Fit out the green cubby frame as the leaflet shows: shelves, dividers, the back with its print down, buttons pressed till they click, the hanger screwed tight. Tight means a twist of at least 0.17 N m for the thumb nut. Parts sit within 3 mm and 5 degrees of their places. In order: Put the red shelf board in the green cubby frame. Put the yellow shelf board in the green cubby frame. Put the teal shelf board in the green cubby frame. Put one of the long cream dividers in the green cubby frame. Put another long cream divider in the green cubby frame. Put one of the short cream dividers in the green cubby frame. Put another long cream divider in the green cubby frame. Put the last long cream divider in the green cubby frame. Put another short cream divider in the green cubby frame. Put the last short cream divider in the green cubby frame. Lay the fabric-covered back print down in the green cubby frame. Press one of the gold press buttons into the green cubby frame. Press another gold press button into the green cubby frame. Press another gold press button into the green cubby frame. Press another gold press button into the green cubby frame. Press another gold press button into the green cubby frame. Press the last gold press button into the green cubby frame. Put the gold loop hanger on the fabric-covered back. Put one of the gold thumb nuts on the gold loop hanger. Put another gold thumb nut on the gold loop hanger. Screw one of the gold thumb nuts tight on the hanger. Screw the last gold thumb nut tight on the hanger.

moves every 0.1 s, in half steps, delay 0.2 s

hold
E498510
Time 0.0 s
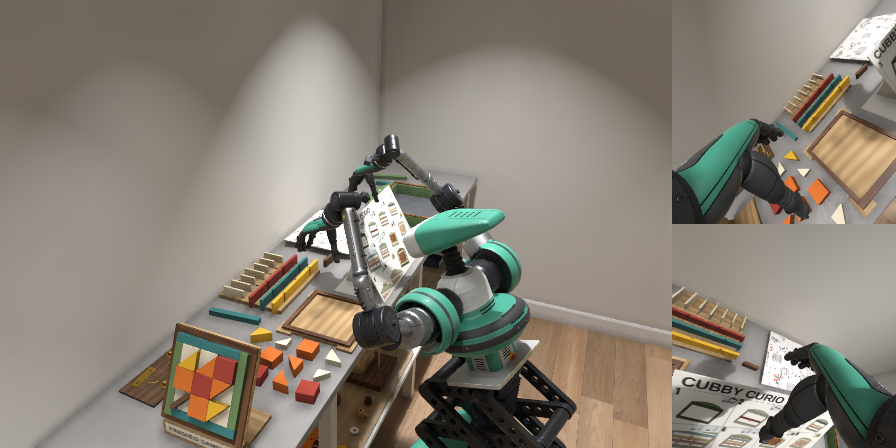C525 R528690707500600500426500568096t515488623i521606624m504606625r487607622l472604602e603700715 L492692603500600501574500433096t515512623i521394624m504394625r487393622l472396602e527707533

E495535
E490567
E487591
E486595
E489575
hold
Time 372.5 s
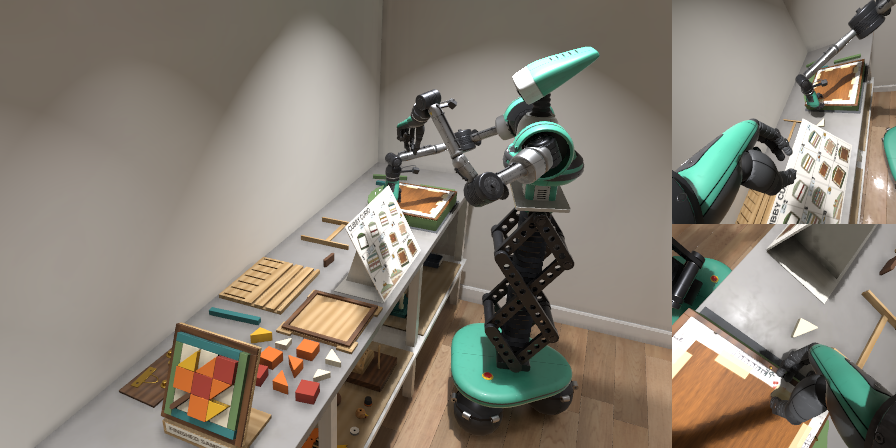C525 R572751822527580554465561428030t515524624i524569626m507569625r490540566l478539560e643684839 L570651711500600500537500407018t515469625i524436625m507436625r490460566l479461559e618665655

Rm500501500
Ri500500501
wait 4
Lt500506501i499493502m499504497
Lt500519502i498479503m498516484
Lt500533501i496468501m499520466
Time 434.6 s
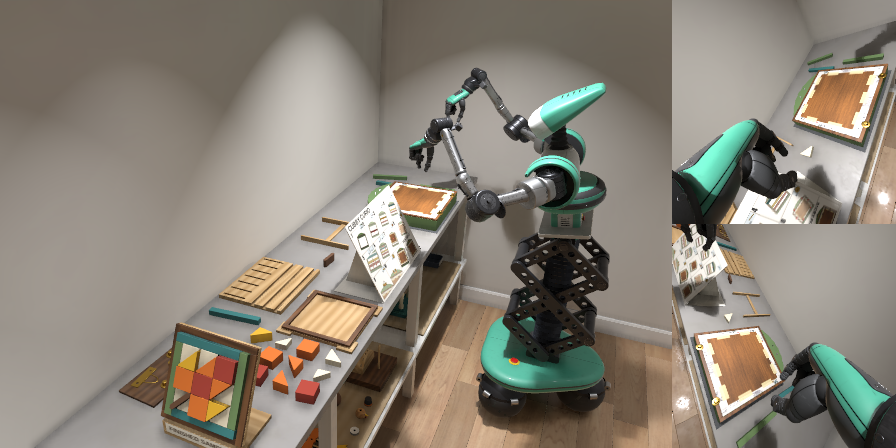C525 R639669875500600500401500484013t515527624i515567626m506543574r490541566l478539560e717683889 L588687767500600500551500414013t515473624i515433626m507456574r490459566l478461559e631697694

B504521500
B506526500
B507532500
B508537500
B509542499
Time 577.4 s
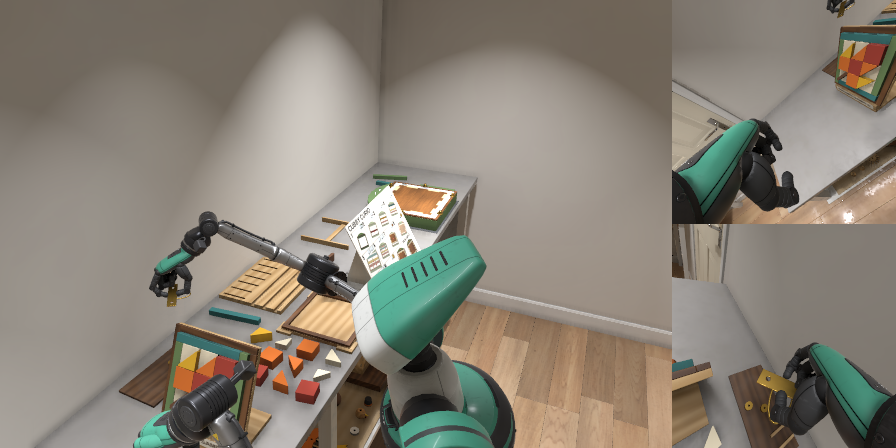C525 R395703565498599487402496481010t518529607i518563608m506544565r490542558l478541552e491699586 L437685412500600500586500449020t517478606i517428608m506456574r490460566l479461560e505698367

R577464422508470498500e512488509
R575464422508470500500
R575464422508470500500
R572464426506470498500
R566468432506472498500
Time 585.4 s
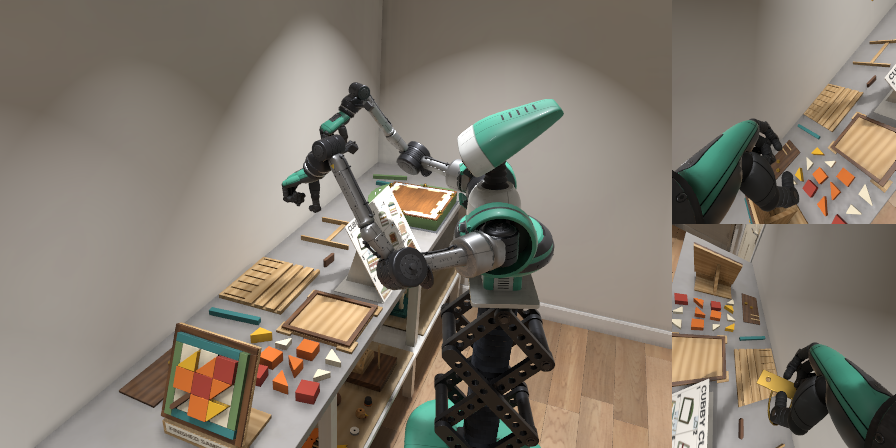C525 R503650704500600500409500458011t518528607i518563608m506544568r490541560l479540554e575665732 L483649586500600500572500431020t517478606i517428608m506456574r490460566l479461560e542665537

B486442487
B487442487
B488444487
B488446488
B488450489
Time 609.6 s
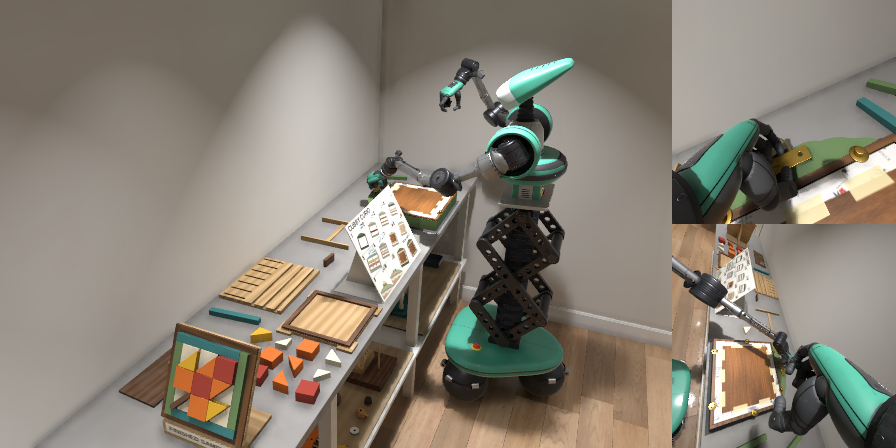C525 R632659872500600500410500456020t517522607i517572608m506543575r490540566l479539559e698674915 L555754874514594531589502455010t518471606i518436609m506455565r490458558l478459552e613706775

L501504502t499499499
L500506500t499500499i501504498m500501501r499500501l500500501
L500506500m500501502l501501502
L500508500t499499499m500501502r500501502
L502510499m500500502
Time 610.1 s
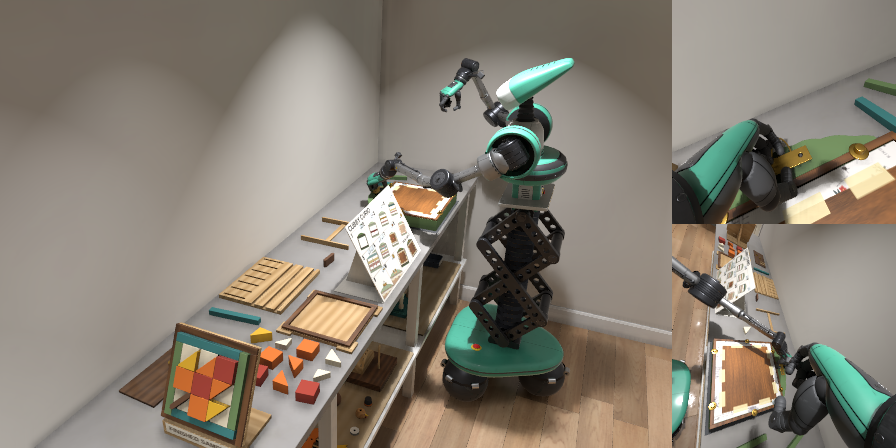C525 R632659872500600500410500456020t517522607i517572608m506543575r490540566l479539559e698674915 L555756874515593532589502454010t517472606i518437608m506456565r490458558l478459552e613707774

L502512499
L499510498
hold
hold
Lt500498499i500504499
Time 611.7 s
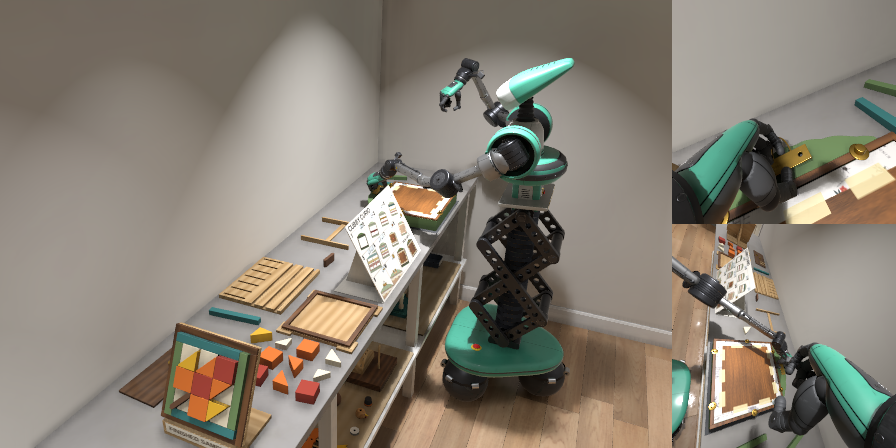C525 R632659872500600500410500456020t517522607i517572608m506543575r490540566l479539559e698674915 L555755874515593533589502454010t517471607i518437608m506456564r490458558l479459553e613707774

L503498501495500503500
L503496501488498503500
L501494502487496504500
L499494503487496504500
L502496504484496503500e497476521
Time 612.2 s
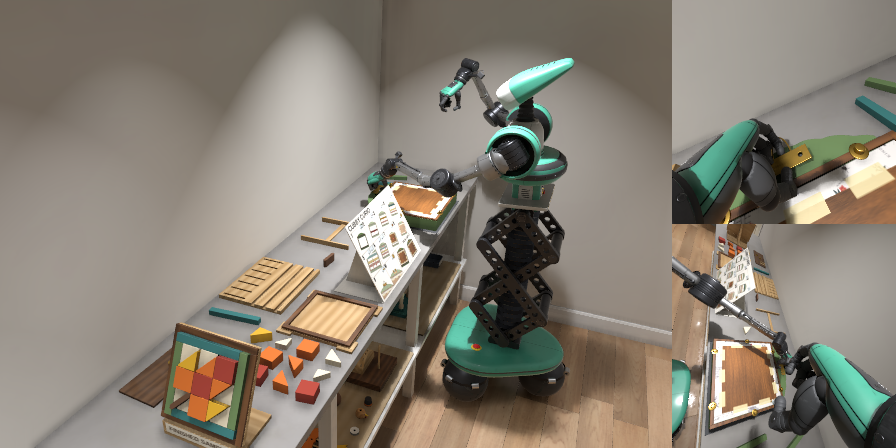C525 R632659872500600500410500456020t517522607i517572608m506543575r490540566l479539559e698674915 L555755874513595529589502454010t517471607i518437608m506456564r490458558l479459553e613706775

L502496504484496503500
hold
hold
hold
hold
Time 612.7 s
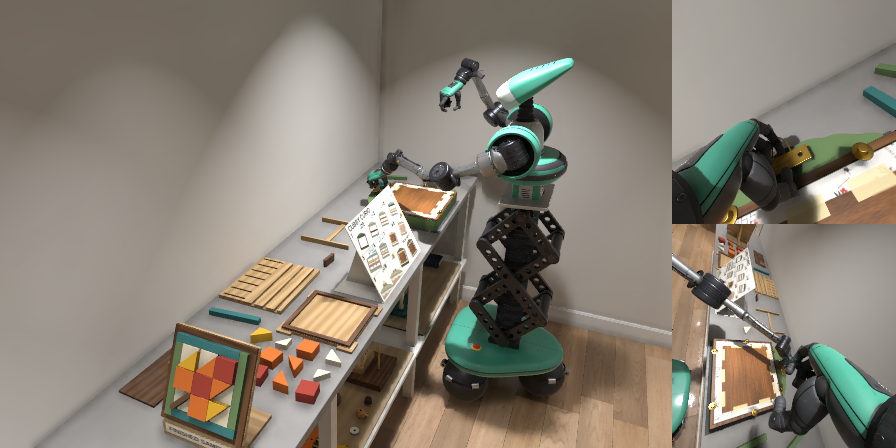C525 R632659872500600500410500456020t517522607i517572608m506543575r490540566l479539559e698674915 L555754875510598519590499457010t517471607i518437608m506456564r490458558l479459553e613702780

hold
L499502498503502496500
L498506496508502494500
L498508496
L499504498
L500502500
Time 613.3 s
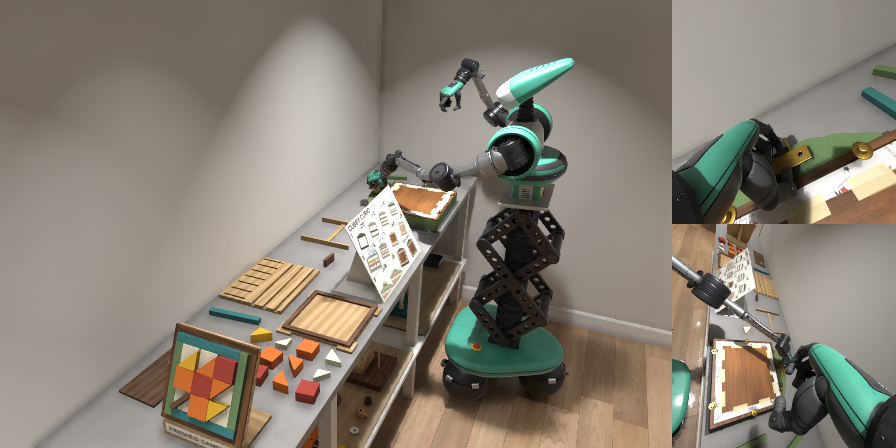C525 R632659872500600500410500456020t517522607i517572608m506543575r490540566l479539559e698674915 L555755874513597521590498457010t517471607i518437608m506456564r490458558l479459553e613702779

L500504500
L500508500
L500508500
L502510499e498496501
L502512499e496494500
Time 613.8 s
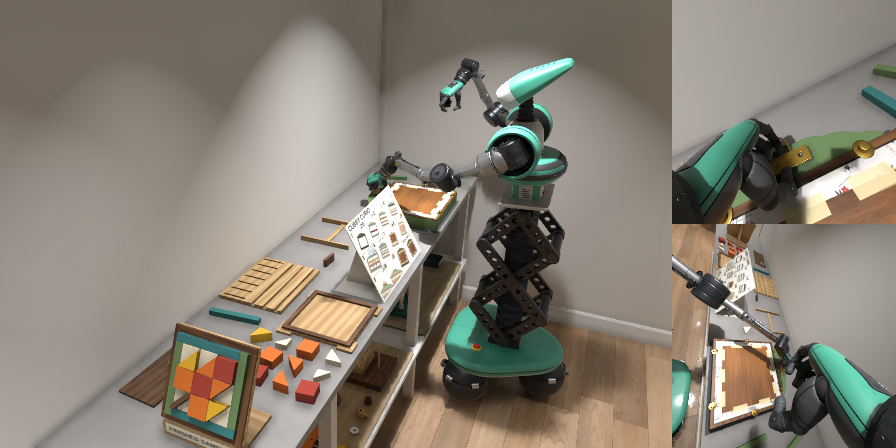C525 R632659872500600500410500456020t517522607i517572608m506543575r490540566l479539559e698674915 L554757874513597522590498456010t517471607i518437608m506456564r490458558l479459553e613703779

hold
hold
hold
hold
Rt500498504i500503506m500500504 L500500500
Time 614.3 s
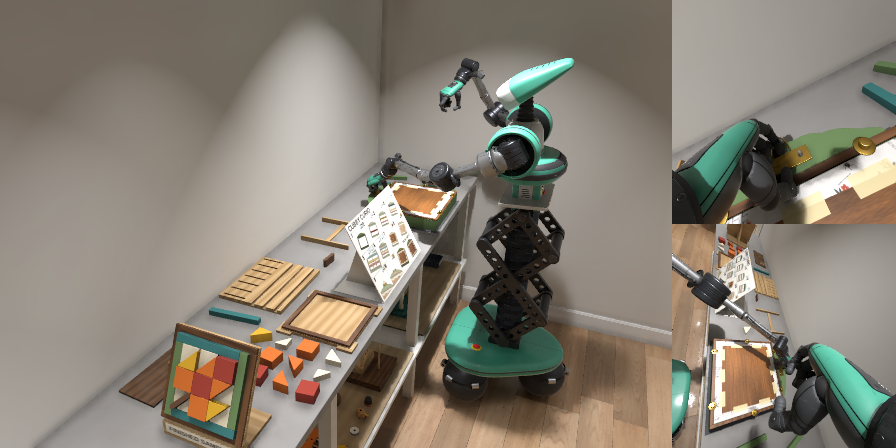C525 R632659872500600500410500456020t517522607i517572608m506543575r490540566l479539559e698674915 L555759874513597522590498456010t517471607i518437608m506456564r490458558l479459553e613702779

Rt501490513i501514514m499505522
Rt500478516i502526515m499529543
Rt499471511i506526509m500552543
Rt500478504i505514503m501554525 Lt500497497i500504498l500500499
Rt499490499i504506499m501532505
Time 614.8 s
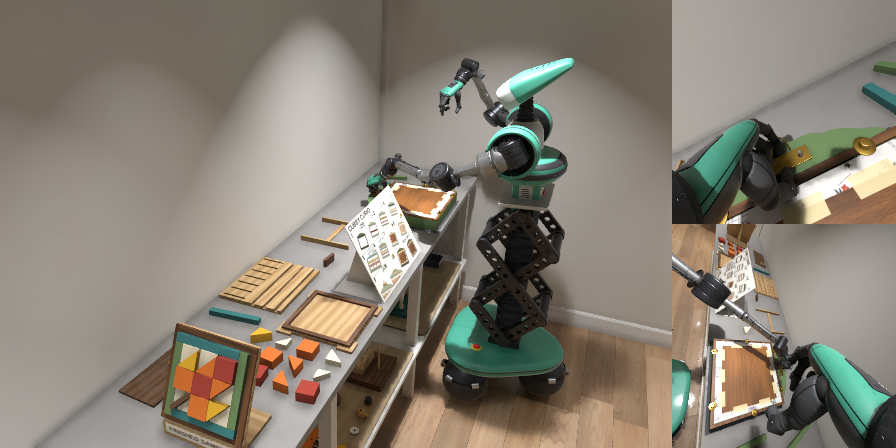C525 R632659872500600500410500456056t517505622i518595625m505559611r490540566l479539559e698674915 L555759874513597522590498457010t517471607i518437608m506456564r490458558l479459553e613702779

Rt499496499i502503499m501515499
Rt498498499
hold
hold
Rt500505501i500494501m500496500 Lt500498498i501504499
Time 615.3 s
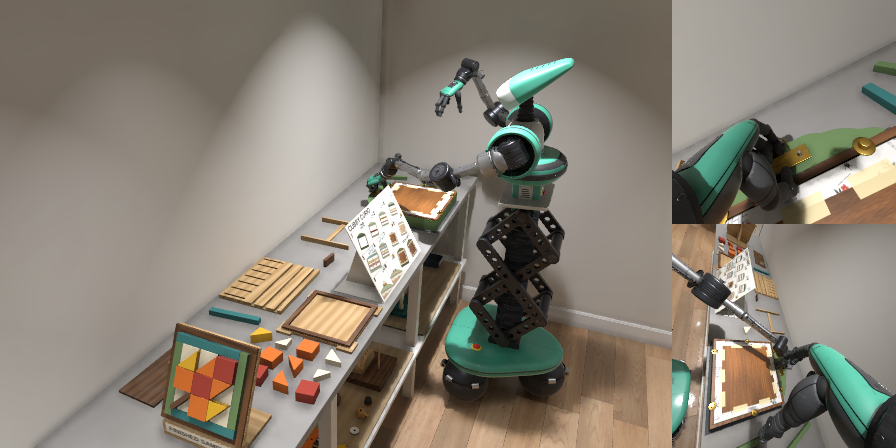C525 R632659872500600500410500456096t515487623i524606624m506606625r490540566l479539559e698674915 L555759874513597522590498456010t518471607i518436608m506456564r490458558l478459552e613702779

Rt500510501i500488501m500490500 Lt500499500i500501500
Rt500515502i500485501m500487501 Lt500501500i500499500
Ri500488500m500487500 Lt500502500i500498500
Rt500506499i500488500m500488500 Lt500503500i500497500
Rt500503498i500488500m500488500 Lt499506500i499493500m500501504r500500502l500501502
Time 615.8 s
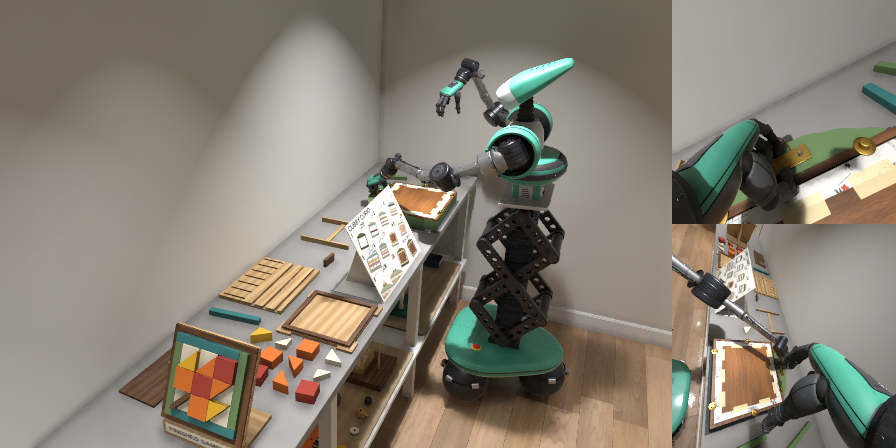C525 R632659872500600500410500456077t515501626i524592625m506594625r490540566l479539559e698674915 L555759874513597522590498457010t518471607i518436608m506456564r490458558l478459552e613702779

Rt500507499i500488500m500488500 Li499494499m500500506l501503503
Rt500511500i500489500m500488500 Lm500500506r500503504l501501505
Rt500512500i500495500m500495500 Lm500500505r500503504l500500504
Rt500511500i500497500m500495500 Lm500500504r500502504l500500502
Rt500501500i500498500m500498500 Ll500500502
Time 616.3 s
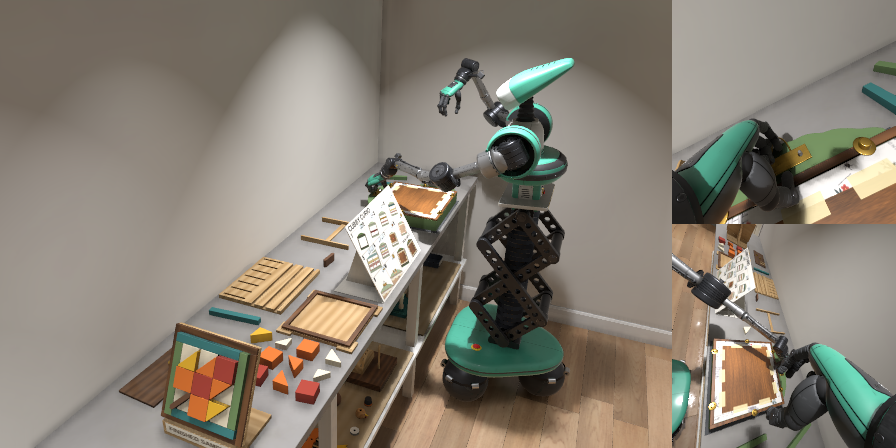C525 R632659872500600500410500456046t515512624i524573625m506575625r490540566l479539559e698674915 L555759874513597522590498457020t517478607i517429607m506456571r490460561l479461556e613702779

Rt500503499i500495499m500495499r500501498l500501498
Rt500503500i500499500m500499500r499500500l500500501 Lr500499501l500500502
Ri500499500m500499500l500500501 Lr500499501
Rt500507500i500498500m500498500r500500498l501500499 Lr500499501
Rt500501500i500501500m500499500r500500501l501500500 L500498500
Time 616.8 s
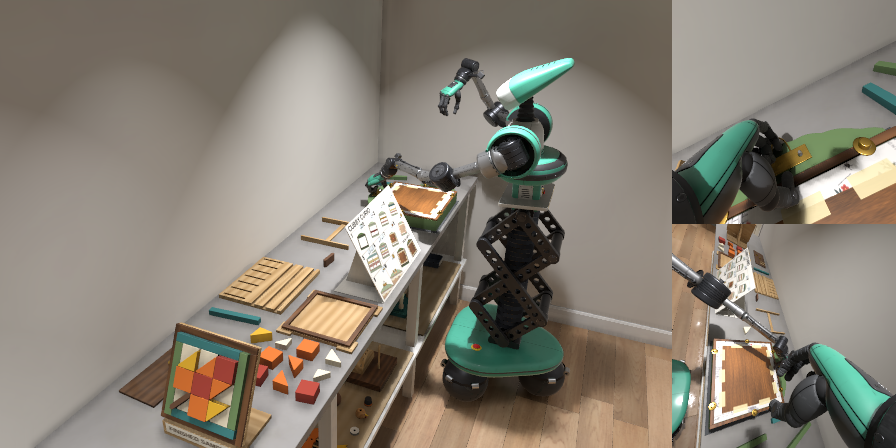C525 R632659872500600500410500456034t515521624i524570625m506571625r490540565l478539559e698674915 L555759874513597522590498456020t517478607i517428607m506456574r490460565l478461559e613702779

Ri500502500m500501500
Rl500500501
L500498500
L500496500
L500492500
L501478497
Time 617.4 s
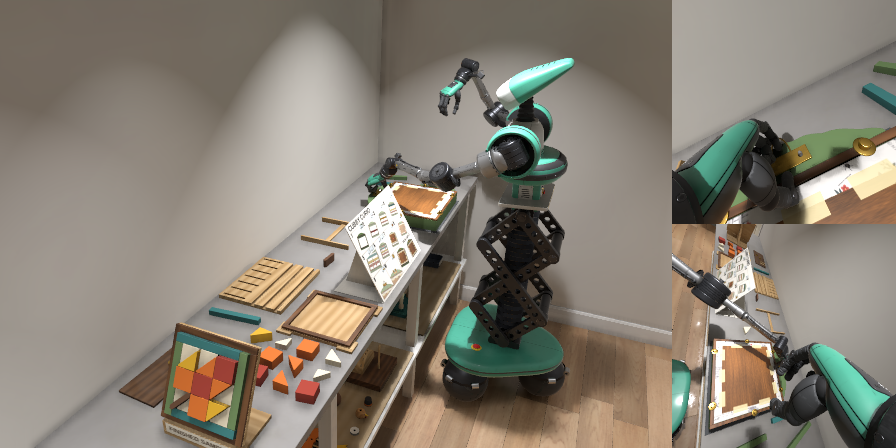C525 R632659872500600500410500456034t515522624i524571625m506571625r490540566l479539559e698674915 L554759874513597522590498456020t517478607i517428607m506456574r490460566l478461560e613702779

L500462496
L498440483500502500500
L498424468498504501500
L497420444496512502500
L496422424494518505500
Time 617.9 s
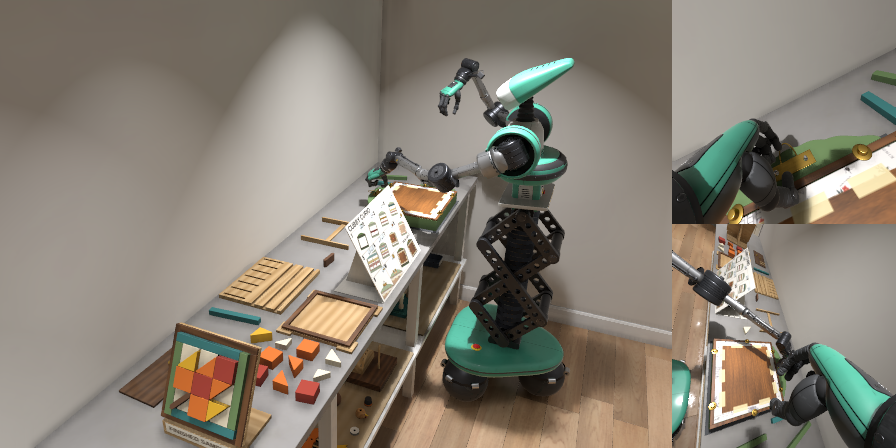C525 R632659872500600500410500456034t515522624i524571625m506571625r490540566l479539559e698674915 L554749872512597522590498456020t517478607i517428607m506456574r490460566l478461560e611702776

L497426411494522505500
L498426408494522505500e471488412
L496426409494522505500e474480415
L496424409492520506500
L496426409492520506500
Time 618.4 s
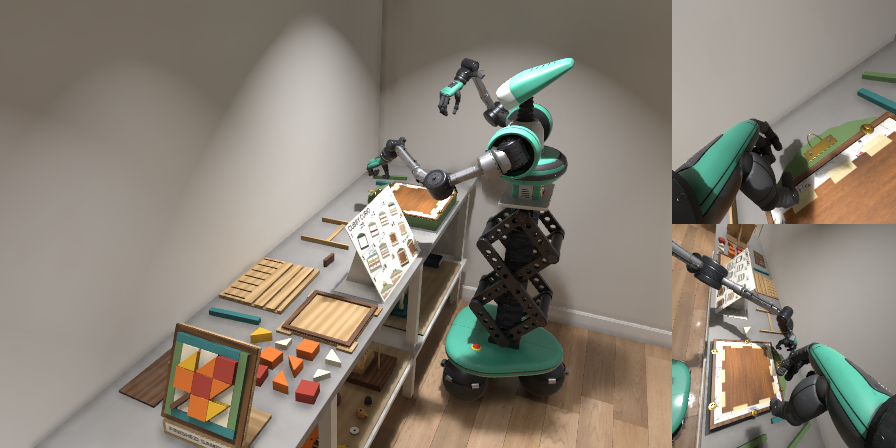C525 R632659872500600500410500456034t515522624i524571625m506571625r490540566l479539559e698674915 L554730852510598516582501443020t517478607i517428607m506456574r490460566l478461560e604702756

L497426408494520505500
L495426407494522505500
L495426407494522505500
L496426409494520505500
L497426408494520505500
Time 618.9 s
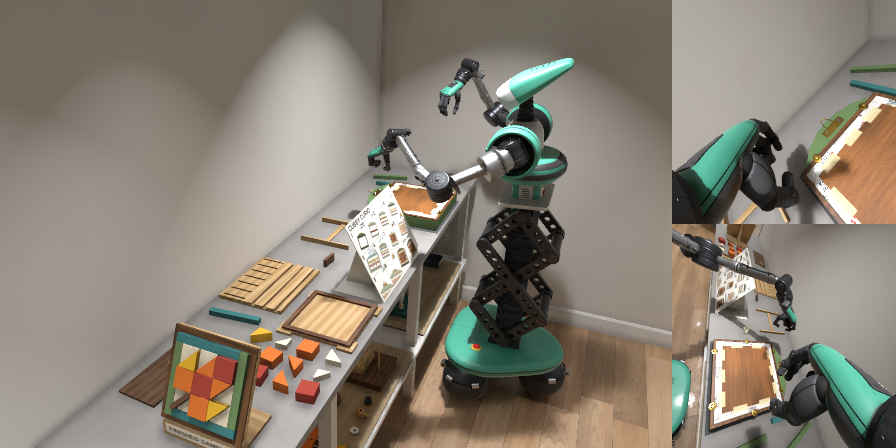C525 R632659872500600500410500456034t515522624i524571625m506571625r490540566l479539559e698674915 L553712829506599509571502429020t517478607i517428607m506456574r490460566l478461560e600696737

L497426408492520506500
L496426409492520506500
L495428411493520503500
L496432418495518503500
L496448437495514503500
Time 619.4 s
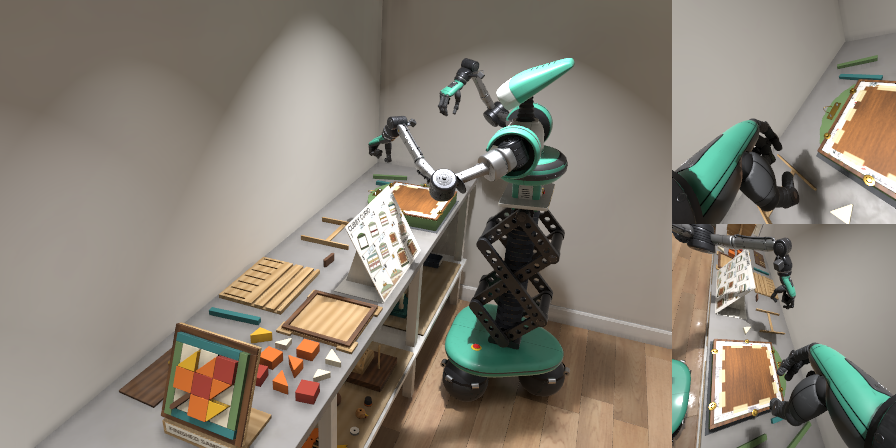C525 R632659872500600500410500456034t515522624i524571625m506571625r490540566l479539559e698674915 L552694806501600503558501418020t517478607i517428607m506456574r490460566l478461560e601688722

L497466457497510504500
L498484479
hold
hold
hold
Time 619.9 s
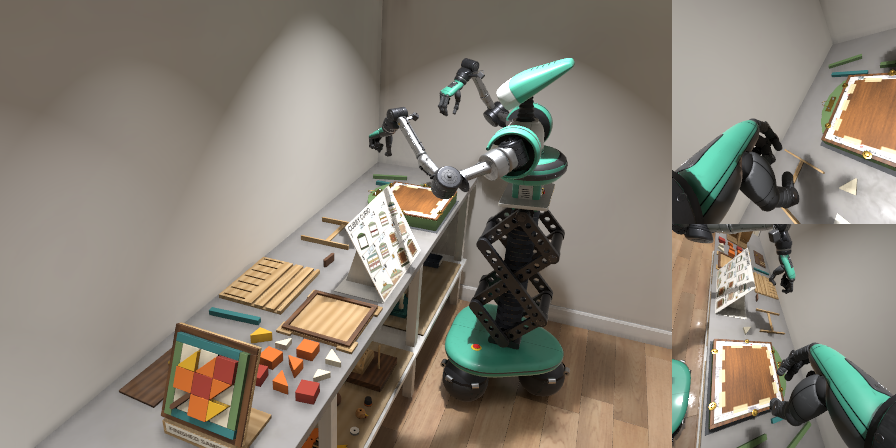C525 R632659872500600500410500456034t515522624i524571625m506571625r490540566l479539559e698674915 L551684794499600501550501413020t517478607i517428607m506456574r490460566l478461560e602683715

Lt500500501i499499502
Lt501505508i498492510
Lt502517516i498480517
Lt499528515i499474513
Lt500527507i501480505
Lt498517500i501488499
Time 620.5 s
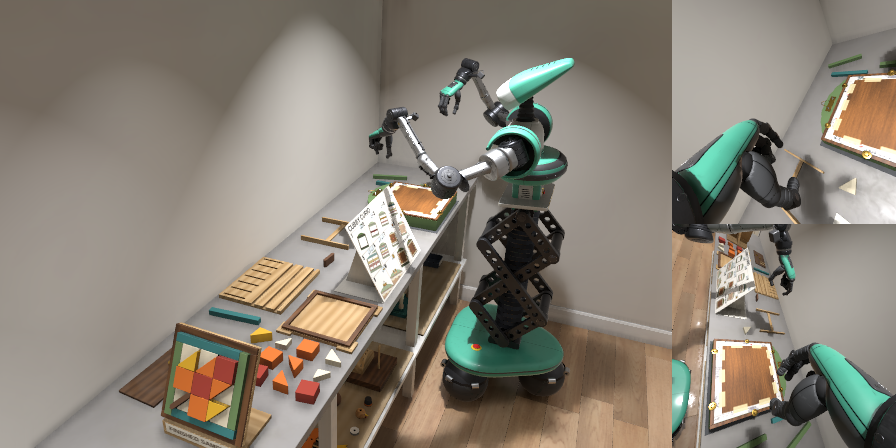C525 R632659872500600500410500456034t515522624i524571625m506571625r490540566l479539559e698674915 L551684794499600500550501414040t518489620i514412623m506456574r490460566l478461560e602683716

Lt498507499
hold
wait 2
B500502500
B500506500
B500511500
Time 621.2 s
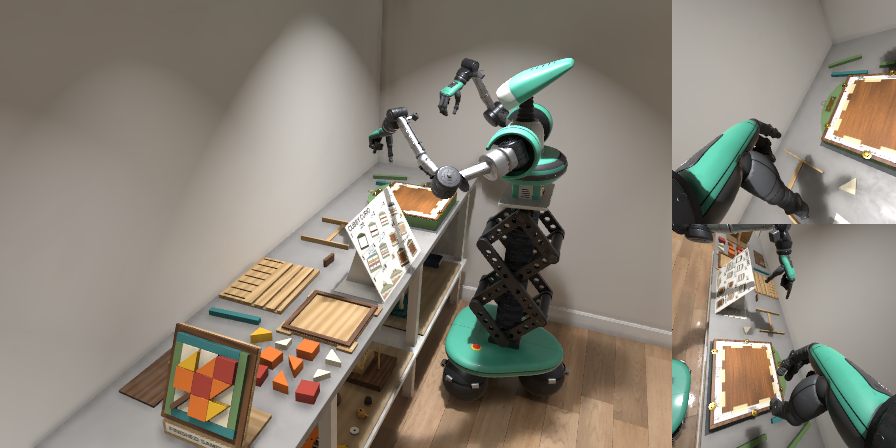C525 R632659872500600500410500456034t515522624i524571625m506571625r490540566l479539559e698674915 L551684794499600500550501414071t515512623i515395624m506456574r490460566l478461560e602683716

B500515500
B500519500
B500523500
B500527500
B500531500
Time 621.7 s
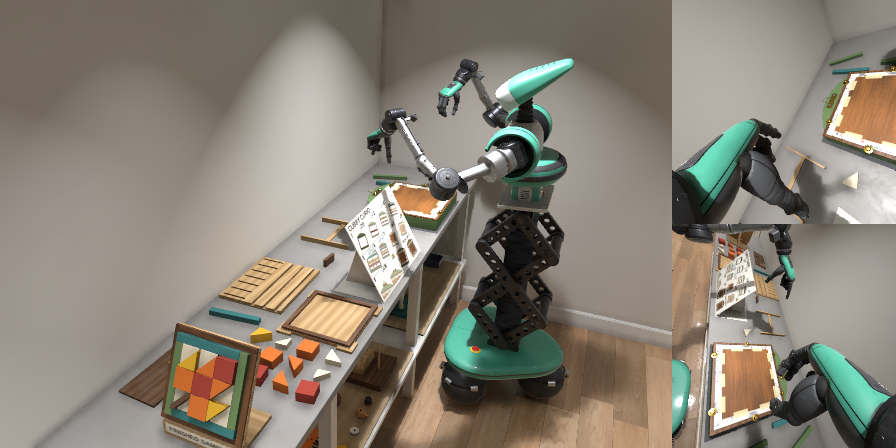C525 R630659867500600500410500456034t515522624i524571625m506571625r490540566l479539559e696674910 L549684789499600500550501414071t515512623i515395624m506456574r490460566l478461560e599683710

B500535500
B500539501
B500542501
B500546500
B500549500
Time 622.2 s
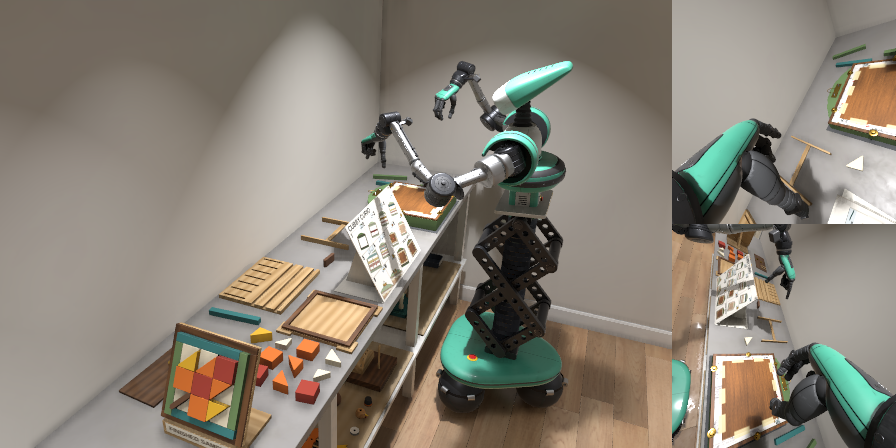C525 R623659852500600500410500456034t515522624i524571625m506571625r490540566l479539559e689674895 L542684774499600500550501414071t515512623i515395624m506456574r490460566l478461560e592683696

B500552500
B500554500
B500558500
B500560501
B500562501
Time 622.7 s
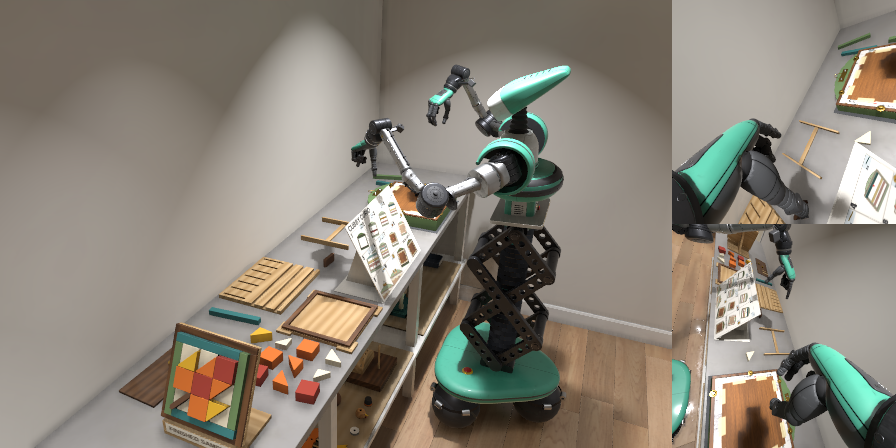C525 R612659829500600500410500456034t515522624i524571625m506571625r490540566l479539559e678674873 L531684751499600500550501414071t515512623i515395624m506456574r490460566l478461560e582683673

B500563500
B501566500
B501567500
B500568501
B499568501
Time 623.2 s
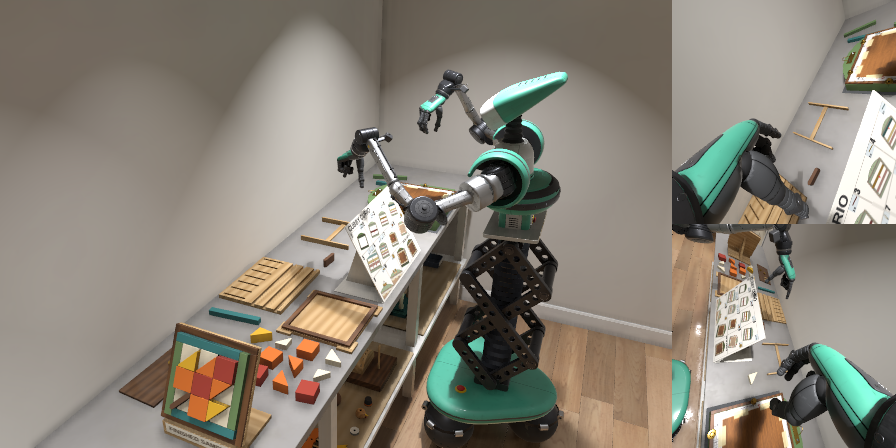C525 R599659801500600500410500456034t515522624i524571625m506571625r490540566l479539559e664674844 L518684723499600500550501414071t515512623i515395624m506456574r490460566l478461560e568683644

L502498499 B500570501
B500570500
B500570500
B500569500
B501569500
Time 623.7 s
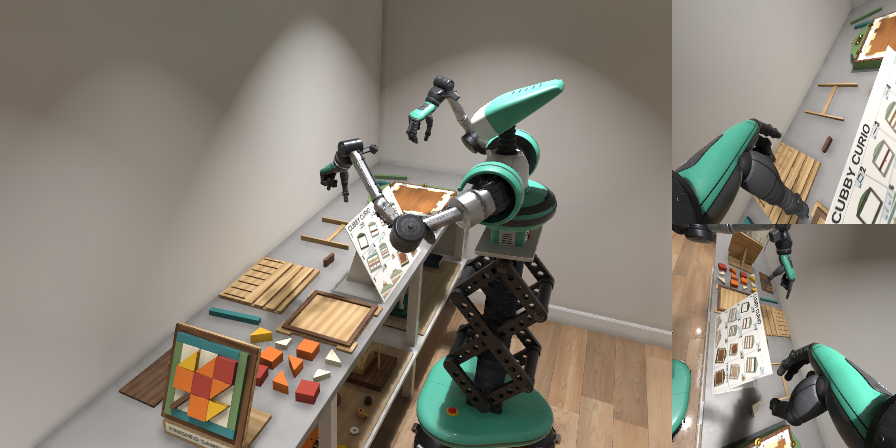C525 R584659769500600500410500456034t515522624i524571625m506571625r490540566l479539559e649674812 L503684690499600500551501414071t515512623i515395624m506456574r490460566l478461560e553683612

B500568500
B500567501
B500566501
B500564501
B500563500
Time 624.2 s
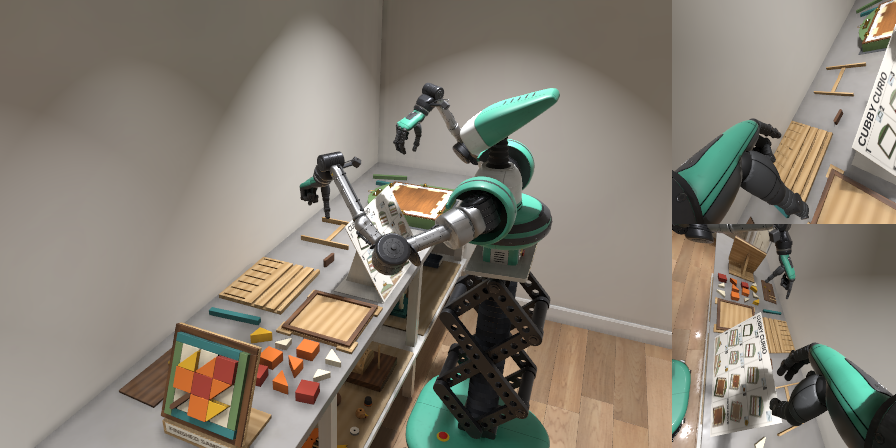C525 R568659737500600500410500456034t515522624i524571625m506571625r490540566l479539559e634674781 L488684659500600500551501414071t515512623i515395624m506456574r490460566l478461560e539683581

B500560500
B500558500
B500555501
B501553500
B500550500
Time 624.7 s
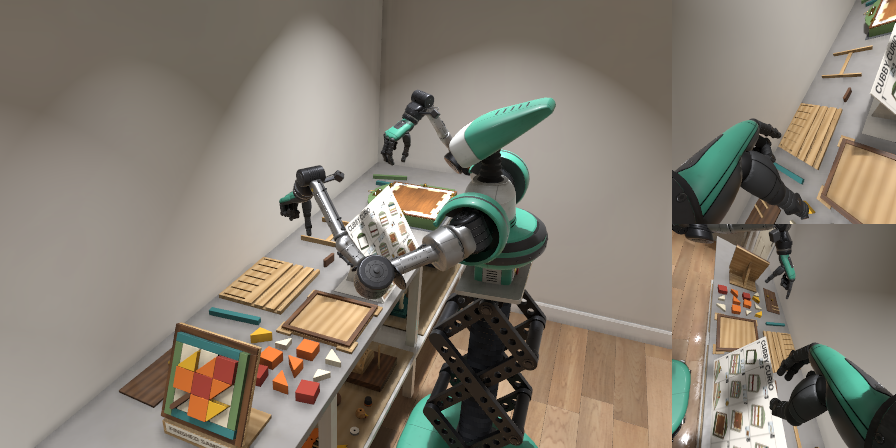C525 R555659708500600500410500455034t515522624i524571625m506571625r490540566l479539559e621674753 L474684630500600501551501414071t515512623i515395624m506456574r490460566l478461560e526683552

B500547500
B500544501
B500540500
B500536500
B500532500
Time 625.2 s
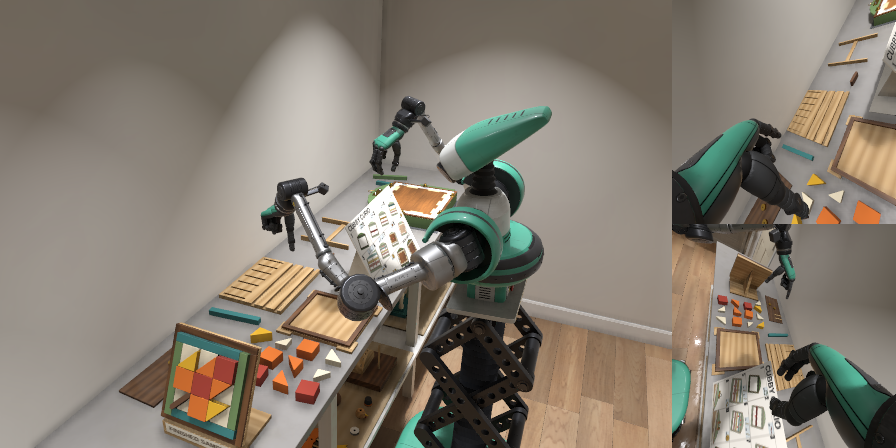C525 R544659686500600500411500455034t515522624i524571625m506571625r490540566l479539559e610674730 L464684607499600501551501414071t515512623i515395624m506456574r490460566l478461560e515683529

B500528500
B500524500
B500520500
B500517500
B500512500
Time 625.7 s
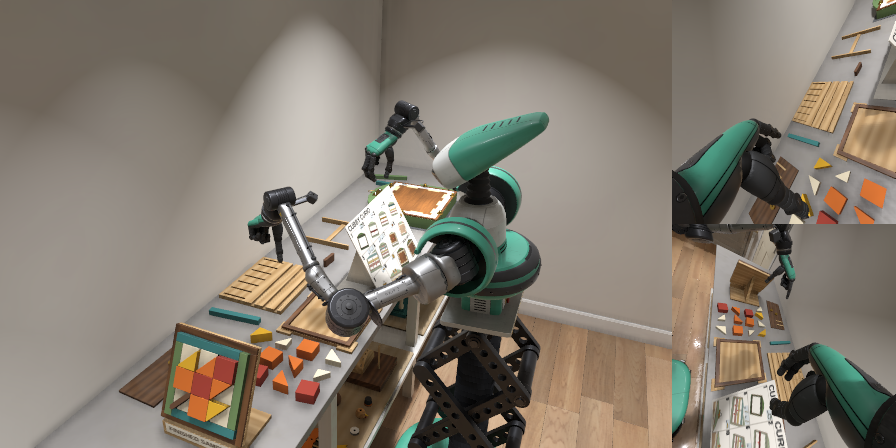C525 R538659671500600500411500455034t515522624i524571625m506571625r490540566l479539559e603674716 L457684593500600501551501414071t515512623i515395624m506456574r490460566l478461560e508683515

B500507500
hold
hold
hold
hold
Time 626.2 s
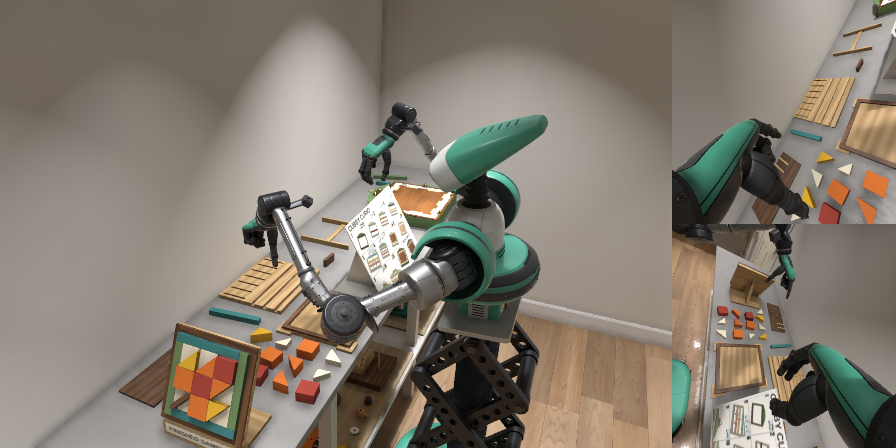C525 R535659666500600500410500455034t515522624i524571625m506571625r490540566l479539559e601674711 L455684588500600501551501414071t515512623i515395624m506456574r490460566l478461560e506683510

hold
hold
R500504500 L500504500
R501514502e494518501 L501516502e498522505
R499530503e489536501 L500530500e494542507
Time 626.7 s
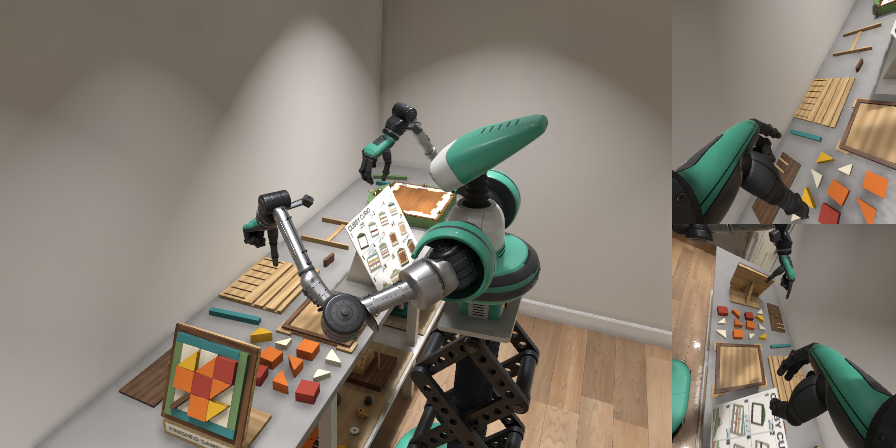C525 R536659666500600500411500455034t515522624i524571625m506571625r490540566l479539559e601674711 L455684588499600500551501414071t515512623i515395624m506456574r490460566l478461560e506683510

R496546502499500498500e486550502 L498546501499500498500e491558509
R496552500e489556505 L496554500e492560506
R497556499e492556506 L498558501e493562503
R500552500e492554506 L500552500e492560502
R503550501e490554507 L500548500e490558502
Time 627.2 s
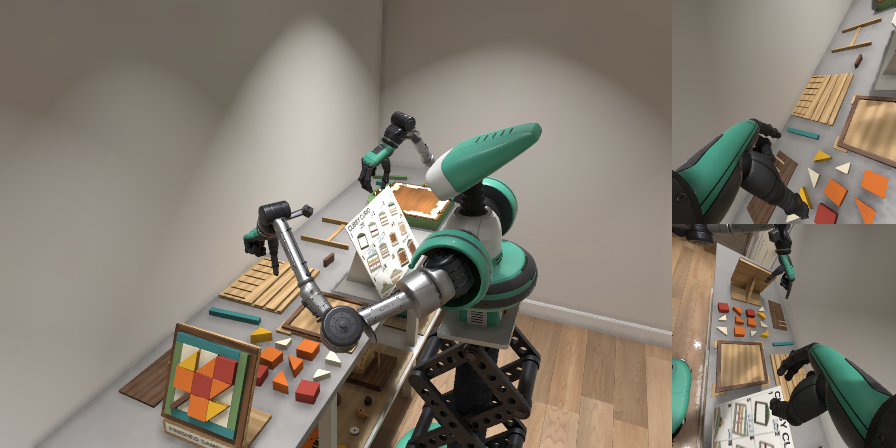C525 R535668667501600500410501456034t515522624i524571625m506571625r490540566l479539559e600683711 L455693588500600500551500414071t515512623i515395624m506456574r490460566l478461560e505693511

R503546501e486552507 L500546500e488556503
R500548500e486552507 L500548500e488558503
R498546501e486552507 L500548500e488558503
R500546500e486552507 L500548500e488556503
R502544499e486550507 L502542499e488554503
